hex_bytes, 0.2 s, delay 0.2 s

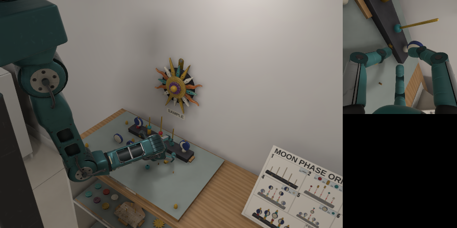R 58 860 928, 53 56 64, 82 -54 -20, 37, tips 0 -27 153, 23 13 152, -23 13 153. Base. Camera 952, 5 58 81, 100 -8 0

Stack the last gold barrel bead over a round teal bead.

7D87E180E7E280D863C0F800800800800800800800800800800800800
